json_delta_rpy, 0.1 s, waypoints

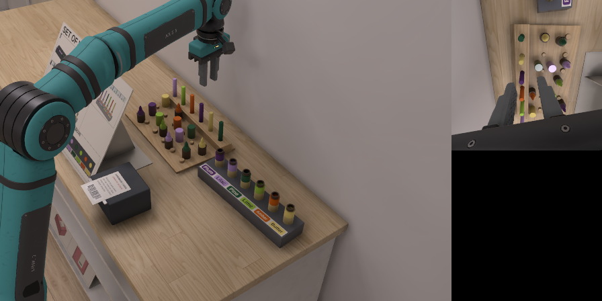R 760 237 219, 0 0 -100, -98 -20 0, 31. Base. Camera 61 -710 971, 48 59 -65, 80 -60 5

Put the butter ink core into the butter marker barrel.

{"arm": {"position": {"x": 10.7, "y": -1.1, "z": -60.6}, "rotation": {"roll": 0.0, "pitch": -0.3, "yaw": 1.0}}, "base": {"forward": -0.2, "left": 0.0, "turn_left": 0.0}}
